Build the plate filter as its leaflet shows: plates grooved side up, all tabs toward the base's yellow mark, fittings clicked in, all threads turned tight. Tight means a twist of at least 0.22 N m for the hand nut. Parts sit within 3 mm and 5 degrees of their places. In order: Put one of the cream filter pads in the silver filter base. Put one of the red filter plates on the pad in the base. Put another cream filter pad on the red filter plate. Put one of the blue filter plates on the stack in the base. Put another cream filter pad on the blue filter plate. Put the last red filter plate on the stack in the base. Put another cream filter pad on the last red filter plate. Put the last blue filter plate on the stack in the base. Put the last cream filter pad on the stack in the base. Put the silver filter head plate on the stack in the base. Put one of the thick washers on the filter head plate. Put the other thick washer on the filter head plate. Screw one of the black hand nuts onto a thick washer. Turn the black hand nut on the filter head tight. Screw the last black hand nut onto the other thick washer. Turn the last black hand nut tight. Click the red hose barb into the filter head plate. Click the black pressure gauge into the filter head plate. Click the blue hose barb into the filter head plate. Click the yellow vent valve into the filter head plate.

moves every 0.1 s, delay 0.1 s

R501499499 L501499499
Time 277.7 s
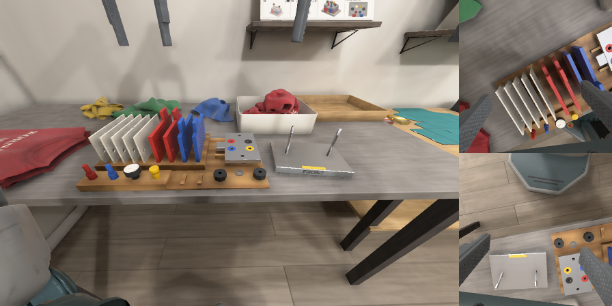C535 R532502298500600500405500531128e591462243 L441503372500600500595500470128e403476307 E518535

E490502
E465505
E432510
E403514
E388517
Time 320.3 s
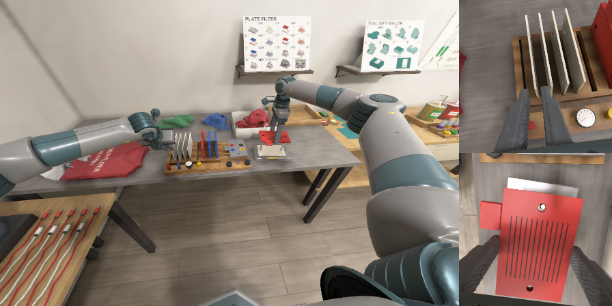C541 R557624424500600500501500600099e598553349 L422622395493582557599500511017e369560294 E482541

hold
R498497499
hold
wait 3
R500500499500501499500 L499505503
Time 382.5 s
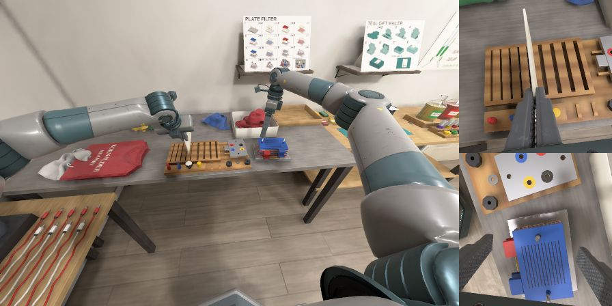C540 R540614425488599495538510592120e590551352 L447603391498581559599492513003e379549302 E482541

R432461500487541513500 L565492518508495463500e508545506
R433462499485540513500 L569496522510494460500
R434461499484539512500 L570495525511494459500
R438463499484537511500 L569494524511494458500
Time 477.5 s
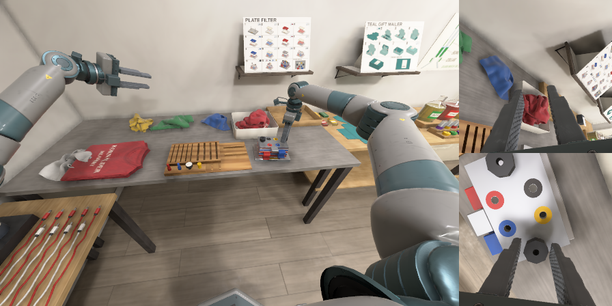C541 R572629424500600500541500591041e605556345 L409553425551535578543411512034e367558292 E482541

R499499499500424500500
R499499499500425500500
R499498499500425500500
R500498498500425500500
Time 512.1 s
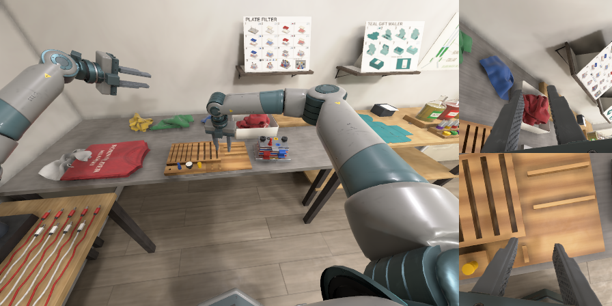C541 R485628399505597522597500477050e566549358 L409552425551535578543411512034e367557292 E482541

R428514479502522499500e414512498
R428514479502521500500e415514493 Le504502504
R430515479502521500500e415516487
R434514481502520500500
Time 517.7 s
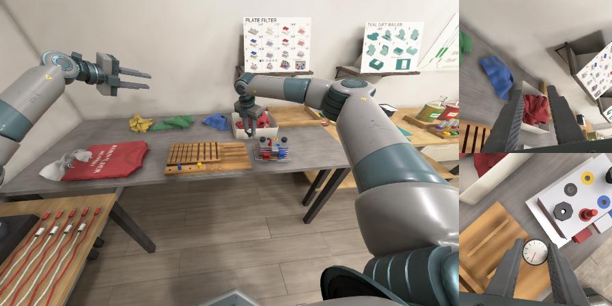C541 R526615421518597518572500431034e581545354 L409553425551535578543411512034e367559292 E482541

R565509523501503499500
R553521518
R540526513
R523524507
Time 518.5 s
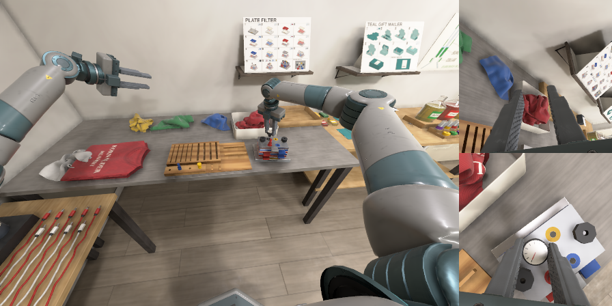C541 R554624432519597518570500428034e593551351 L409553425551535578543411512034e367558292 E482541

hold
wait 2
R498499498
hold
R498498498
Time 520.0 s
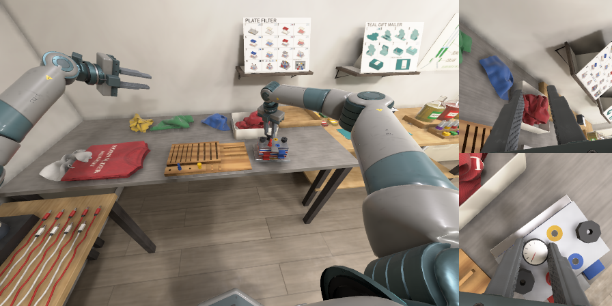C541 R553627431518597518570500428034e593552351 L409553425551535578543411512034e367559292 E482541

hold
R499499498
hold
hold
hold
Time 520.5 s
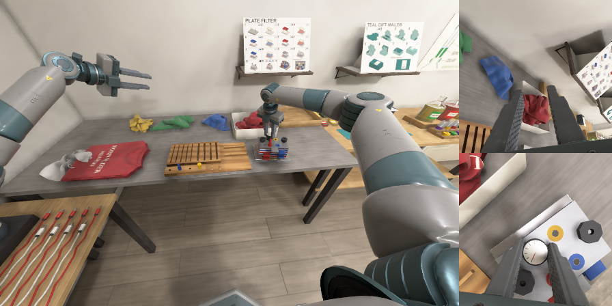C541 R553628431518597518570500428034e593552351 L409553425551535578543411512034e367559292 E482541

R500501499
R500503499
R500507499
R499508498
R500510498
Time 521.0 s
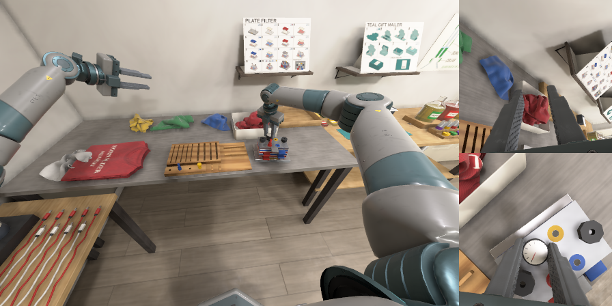C541 R553629431518597518570500428034e592553351 L409553425551535578543411512034e367559292 E482541

R500512498
hold
hold
R500508498
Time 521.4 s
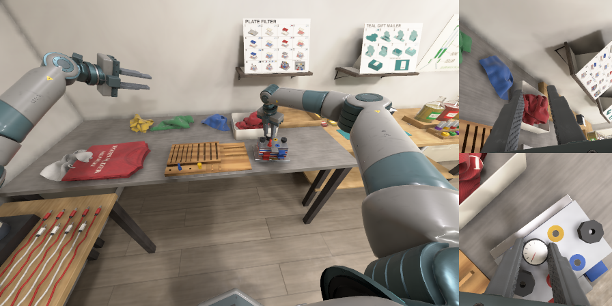C540 R553629432519596519570501428034e592553352 L409553425551535578543411512034e367559293 E482541

R499503498
R500498498
R499494498
hold
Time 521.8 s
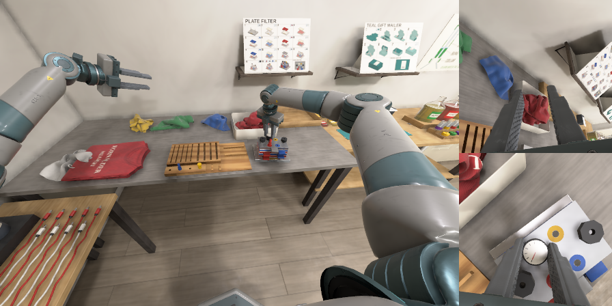C540 R553629432519596519570501428034e592553352 L409554425551535578543411512034e367559292 E482541

R499493498
hold
hold
hold
R499493498500500500516
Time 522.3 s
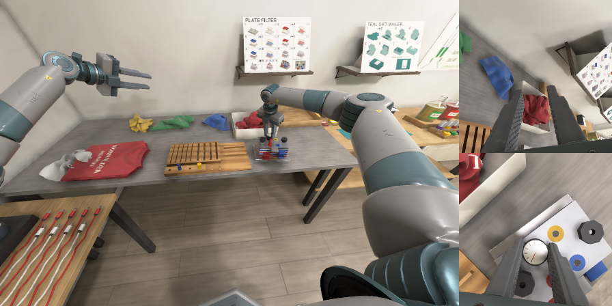C541 R553629431518597518570500428034e593553351 L409553425551535578543411512034e367559291 E482541

hold
hold
hold
R500498499
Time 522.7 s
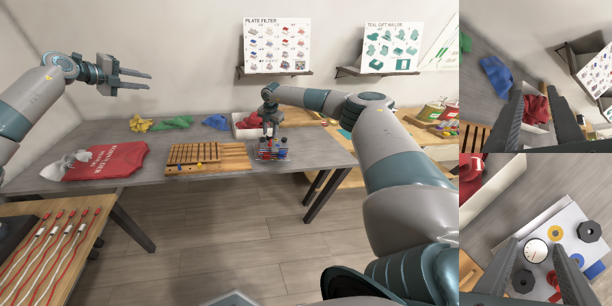C540 R553627431518597518570501428050e593552351 L409553425551535578543411512034e367559292 E482541

R500491499
R495481497500498500491
R487472493500496500500
R472474488500494500500
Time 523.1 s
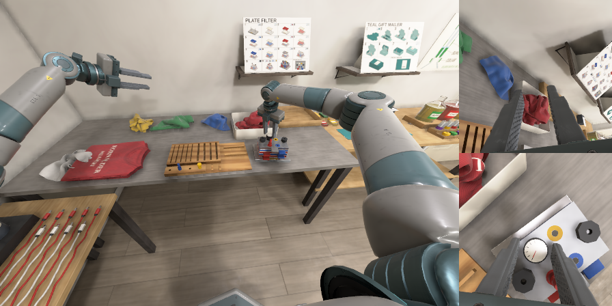C541 R553625431518597518570500429041e593551351 L409554425551535578543411512034e367559292 E482541

R455485482500492500500
R441496478500491500500
R433504474500490500500e469499511
R430508473499489500500e464501512
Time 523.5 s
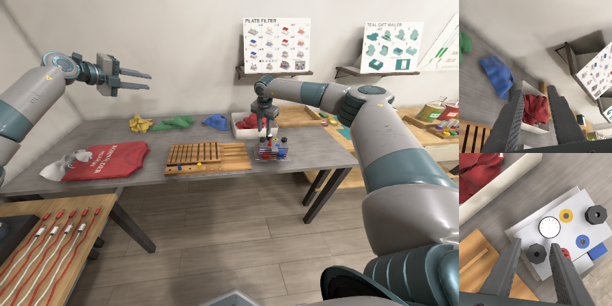C541 R541620427516597520575501434041e590548352 L409553425551535578543411512034e367559292 E482541

R429509472500489500500e461501512
R429509472500489500500
R429510471500490500500
R429510472500490500500
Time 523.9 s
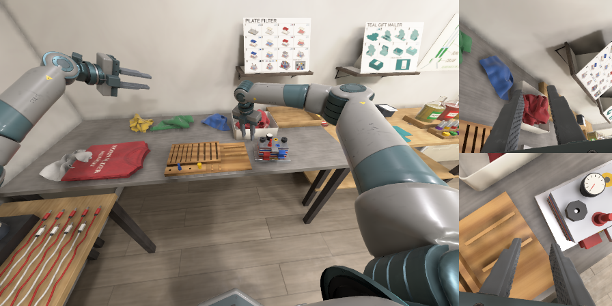C541 R518623418514597522583500444041e579548355 L409553425551535578543411512034e367559292 E482541

R428510472500490500500
R428510472500489501500
R429509472500489501500
R429509472500489501500
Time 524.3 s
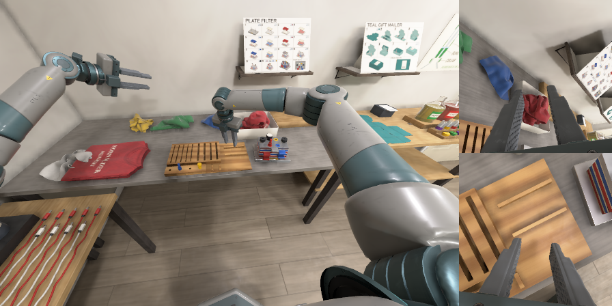C541 R495626409512597523589500454041e564550358 L409554425551535578543411512034e367559292 E482541

R429509472500489500500e441507501
R429510472500490500500e440507498
R429510472500490500500e440508495
R430510472500490501500e438509493
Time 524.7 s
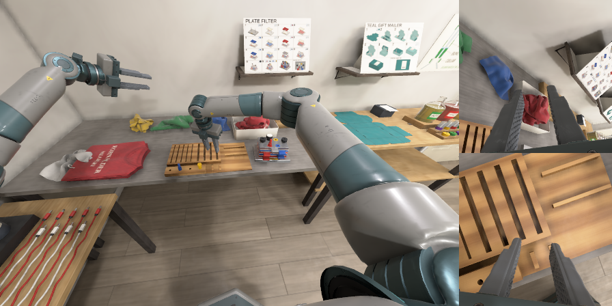C541 R472630400509597524594500465041e547552359 L409554425551535578543411512034e367559292 E482541

R429509472500489501500
R430508472500489501500
R432509473500489500500
R441508476501491500500
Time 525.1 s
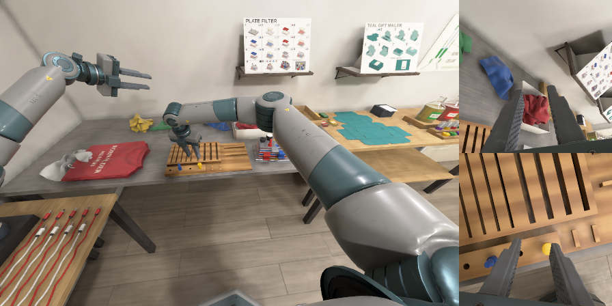C541 R449633392506597524597500476041e527554356 L409554425551535578543411512034e367559292 E482541

R455506481501493501500
R472503488501496501500
R487500494
R496499497
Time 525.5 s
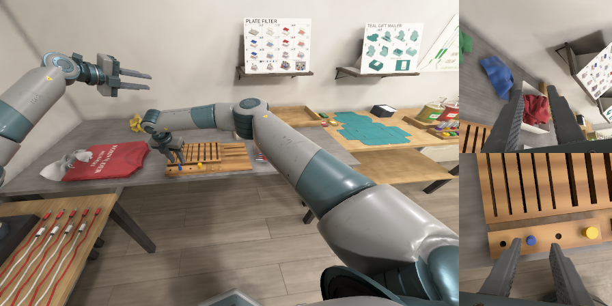C540 R433636385504597525599500485041e513557351 L409554425551535578543411512034e368559292 E482541

hold
hold
hold
R501499499
hold
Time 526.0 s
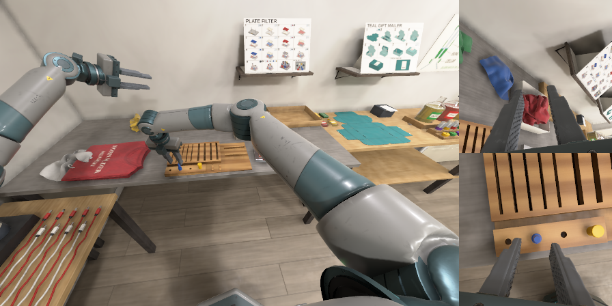C541 R431636384504597525599500485041e511557350 L409554425551535578543411512034e368559292 E482541

R502499500
R503500500
hold
R502499499
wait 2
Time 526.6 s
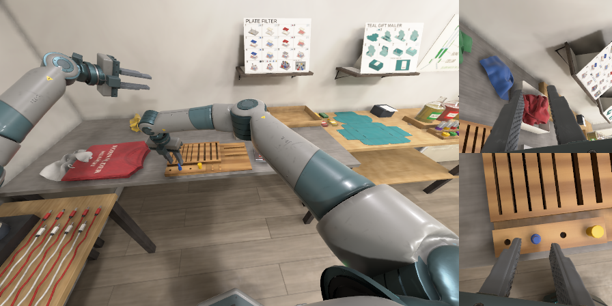C541 R431636385504597525599500485041e512557350 L409554425551535578543411512034e368559292 E482541

R502506501500499500491
R503513503
R503522505
R503525506
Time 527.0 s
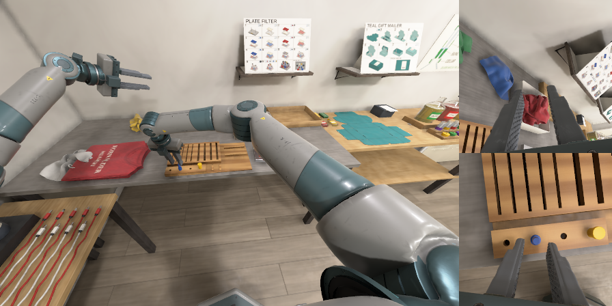C540 R432639385504597525599500486032e512558350 L409554425551535578543411512034e368559292 E482541

R503526506
R503524505
R502518504
R502512503500500500492
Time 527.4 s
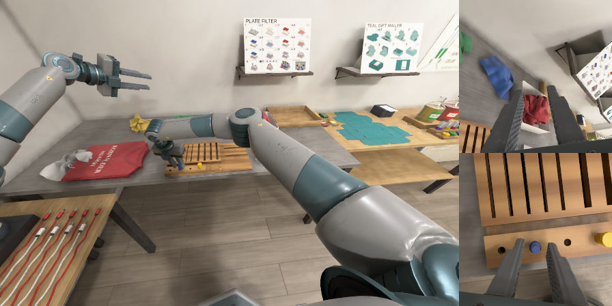C541 R432647387504597525599500486032e511564350 L409554425551535578543411512034e368559292 E482541

hold
hold
hold
R501499499501500501484
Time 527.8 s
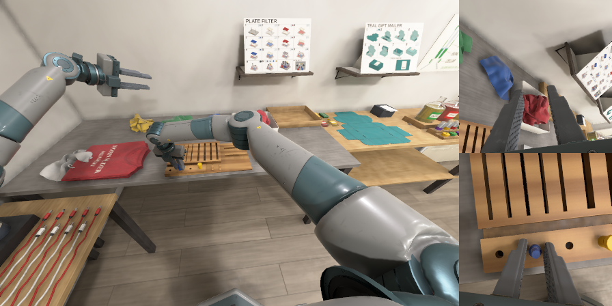C541 R432650388504597525599500486024e510566349 L409554425551535578543411512034e368559292 E482541

hold
hold
R501499499500500500500
R501498499
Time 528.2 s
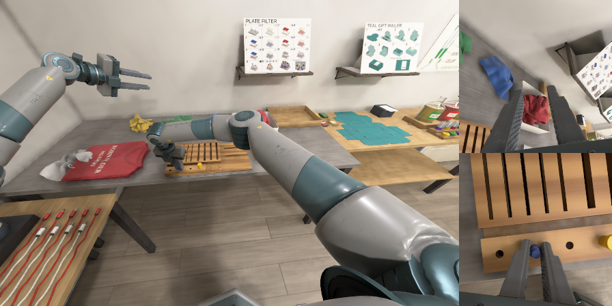C541 R432650388503597526599500486016e511566350 L409554425551535578543411512034e368559292 E482541

R501495499
R501491499
R502485500
R503481500
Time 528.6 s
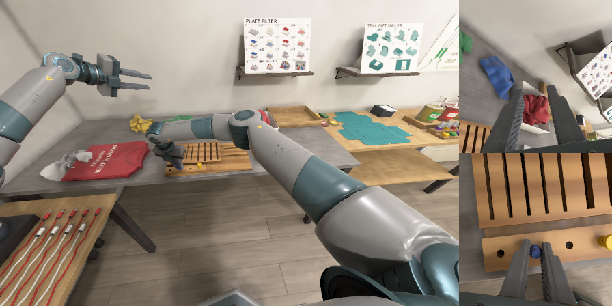C541 R432648388504597526599500486016e511565350 L409554425551535578543411512034e368559292 E482541

R511480501
R521481503
R539478506500501500500
R555476509499502500500
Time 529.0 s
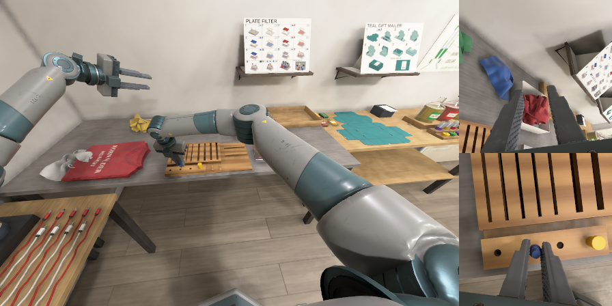C540 R436642389504596526599500486016e514561351 L409554425552535578543411512034e368559292 E482541

R568476510499502500500
R576479510499503500500
R579483509
R580485508e571487507
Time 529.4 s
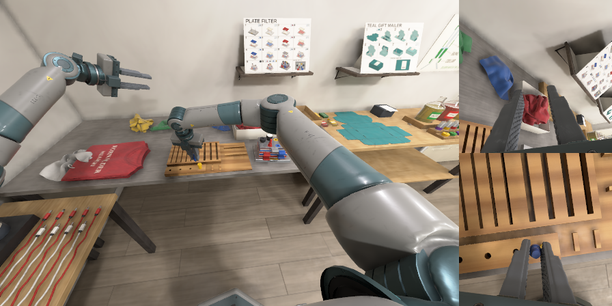C541 R456635392504597526599501484016e533556357 L409554425552535578543411512034e367559292 E482541

R580486508499502499500
R580487508499503499500
R580487508
R580487508500503500500
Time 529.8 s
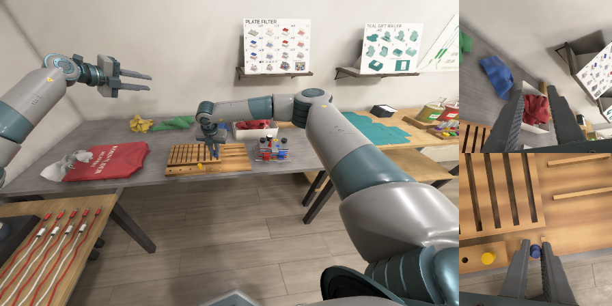C541 R482632396505597525598500481016e558552359 L409555425551535578543411512034e367559292 E482541

R580486508
R579486508500502500500
R579486508500502499500e562492480
R579486508499502499500
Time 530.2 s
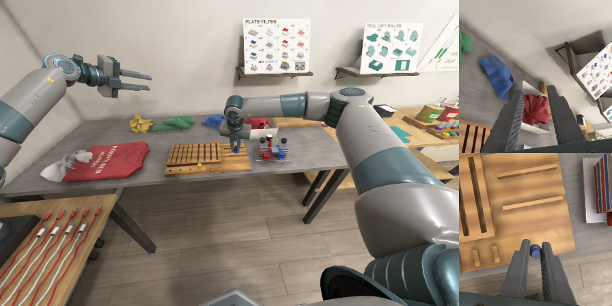C541 R507628399505597526598501479016e581551355 L409555425551535578543411512034e367559292 E482541

R579487508499503499500
R578486509
R578487509500503500500
R576488512
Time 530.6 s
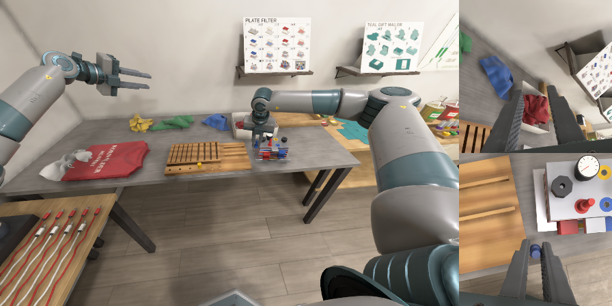C541 R533622402506597525597500477016e602547347 L409553425551535578543411512034e367559292 E482541

R571494522500502500500e534501478
R564501532500502499500
R551509536500502499500
R538514532501502499500
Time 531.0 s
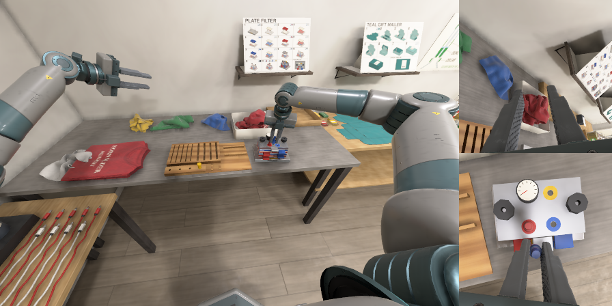C540 R555621411506597524597500475016e615548339 L409553425551535578543411512034e367559292 E482541

R522515520
R511513509
R503507502
hold
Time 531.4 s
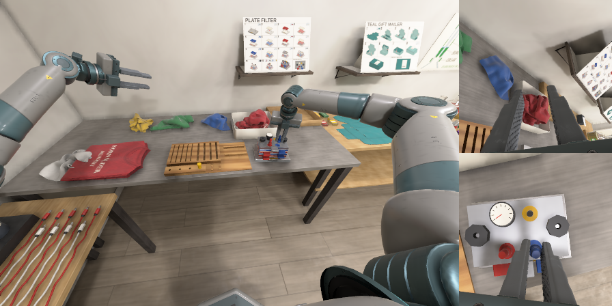C541 R563626417507597524596500473016e616550338 L409553425551535578543411512034e367559292 E482541

hold
hold
R499499499
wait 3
R498498498
hold
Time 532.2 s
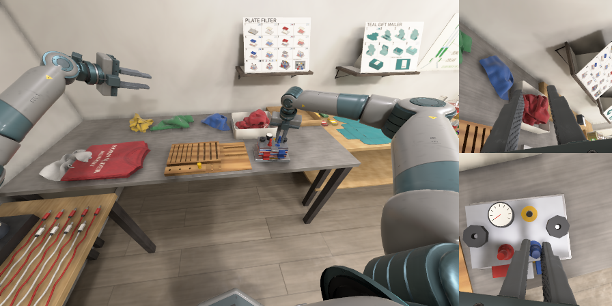C541 R563626418507597525596500473016e616551338 L409553425551535578543411512034e367559292 E482541

hold
hold
R499499499
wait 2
R499501499
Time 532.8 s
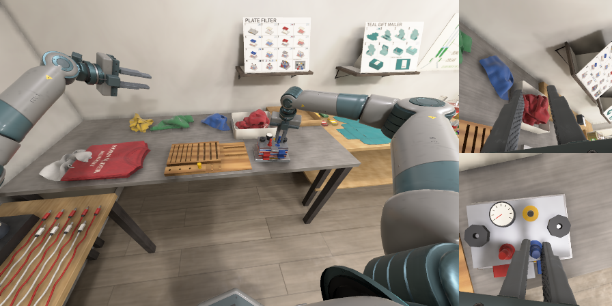C541 R563626418507597525596500473016e616551338 L409553425551535578543411512034e367559292 E482541

R499503499
R499506499
R500508499
R500507499
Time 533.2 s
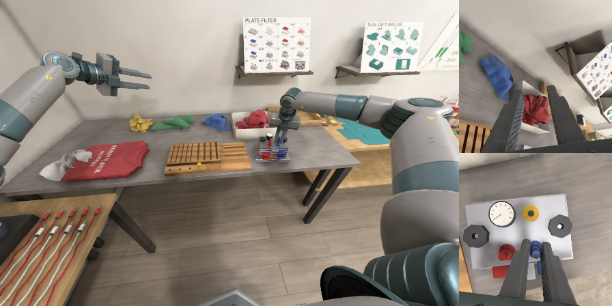C541 R562628418507597525596500473016e616551339 L409553425551535578543411512034e367559292 E482541

R500506499
hold
hold
hold
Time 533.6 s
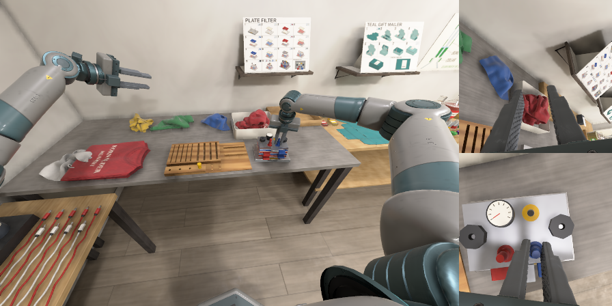C541 R562630418507597525596500473016e616552339 L409553425551535578543411512034e367559292 E482541

hold
R499501498
R499503498
R499507499
R500509499
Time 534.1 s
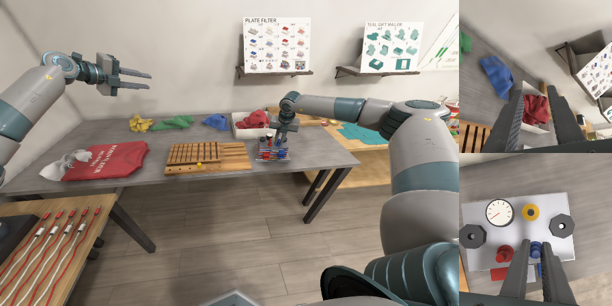C540 R562631418507597525596500473016e616553339 L409553425551535578543411512034e367559292 E482541

R500511499
R500513499
R500514499
R500513499
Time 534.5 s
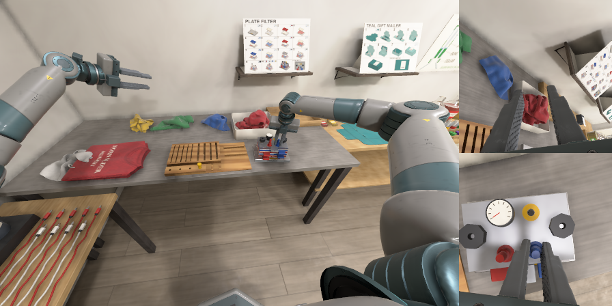C540 R563631419507596526596500473016e616553340 L409553425551535578543411512034e367559293 E482541

R500508499
R500504499
R500499499
R500496499
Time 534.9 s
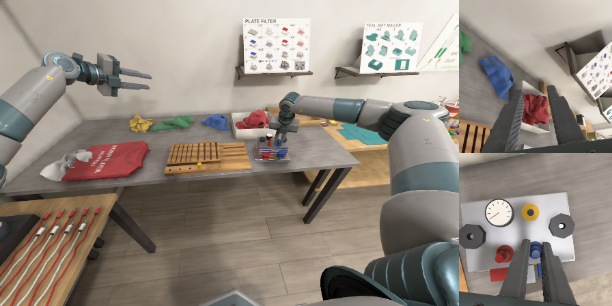C540 R563631418507596525596500473016e615553340 L408553426551535578543411512034e367559293 E482541

R499495499
hold
R499494499
hold
hold
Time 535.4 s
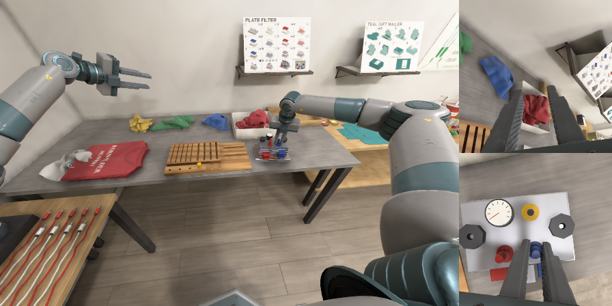C541 R562631417507597524596500473016e616553338 L409553425551535578544411512034e367558292 E482541

R499494499500500500516
hold
hold
hold
R500497499
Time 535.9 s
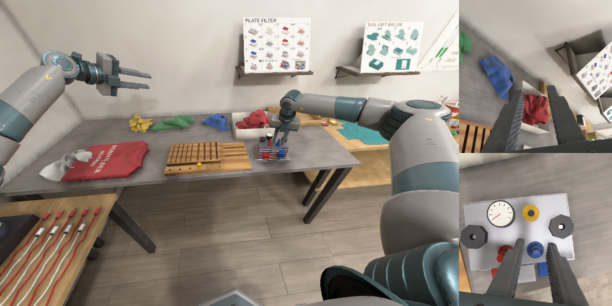C540 R562630418506597525596500473032e616553339 L409553425551535578543411512034e367559292 E482541

R500490499
R497477498500498500500e497488501
R493463496500494500500e497483501
R481461494499487499504
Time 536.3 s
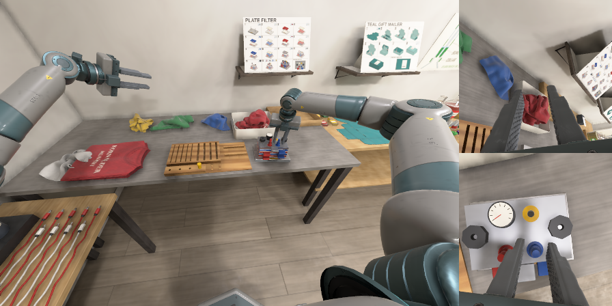C541 R562627418506597524596500474032e616551338 L409553425551535578543411512034e367558292 E482541

R464471489498478499500
R446489486497471499500
R433503482496467499500
R425511481496466500500
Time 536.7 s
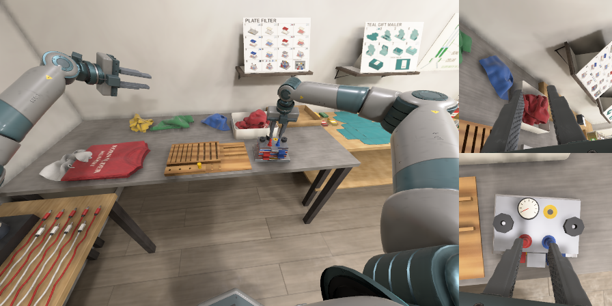C540 R553618415502597524600499494036e613547340 L409553425551535578543411512034e367559292 E482541

R423514479496466500500
R422516478497465500500e458504523
R422515478498465500500
R422516478498465501500
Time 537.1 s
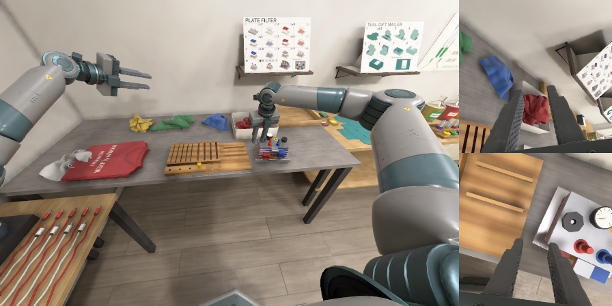C541 R529622409495598519595499532036e602548347 L409553425551535578543411512034e367559292 E482541

R422516479499465502500
R422516480500465503500
R421515479502465503500
R422515479502466503500
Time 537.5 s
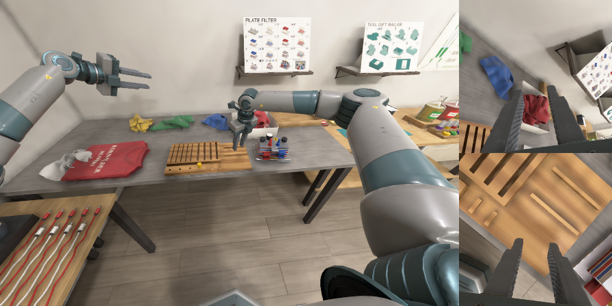C541 R504627402487598513575501566036e587551353 L409553425551535578543411512034e367558292 E482541

R422515479503466504500e447515513
R423515479502466504500e444515511
R425515480502466504500
R434513481502470503500
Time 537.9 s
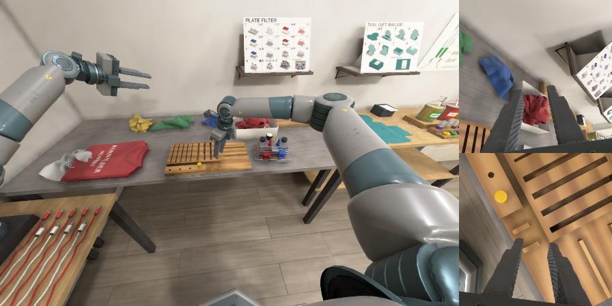C541 R479633396480598509544501590036e571555357 L409553425551535578543411512034e367559292 E482541

R449509485502477503500
R467506490501485502500
R484502494
R494500497
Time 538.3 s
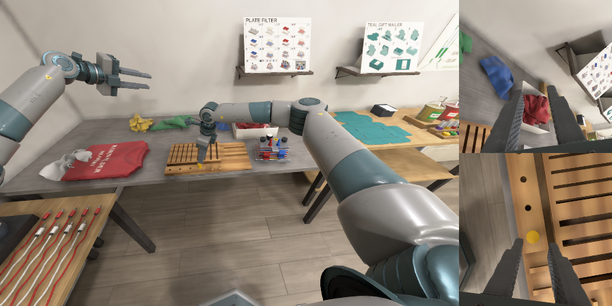C541 R460637391475597504517500599036e557559359 L409553425551535578543411512034e368558292 E482541

hold
hold
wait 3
R502499499
hold
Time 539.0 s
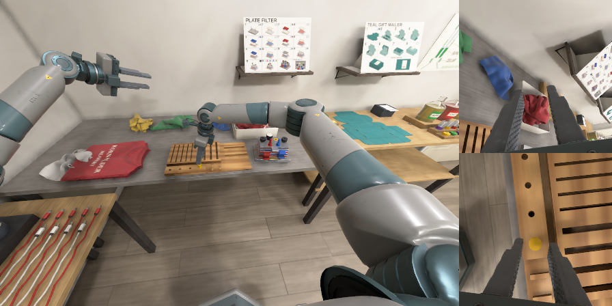C541 R458637390475597503514501599036e555560359 L409553425551535578543411512034e367558292 E482541

hold
hold
hold
R499507499501500500500
R498514500
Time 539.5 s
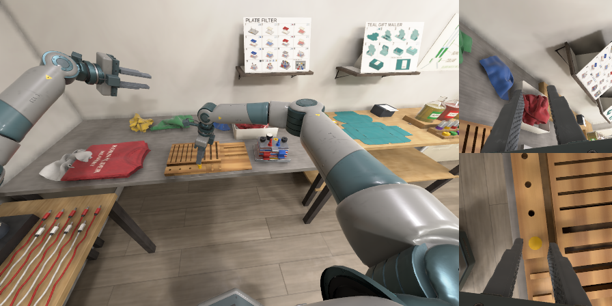C541 R459637390475597503514501599036e555560359 L409553425551535578543411512034e367558292 E482541

R496520500
R495521500
R496517500
R497512499501500501492
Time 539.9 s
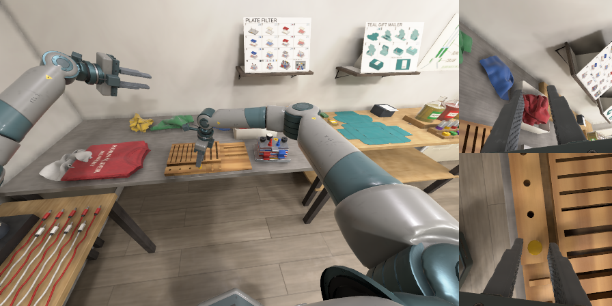C541 R457643390475597504514500599036e554563359 L409553425551535578543411512034e367559292 E482541

R499507499
hold
R501500499500500500500
R500499499500500500483
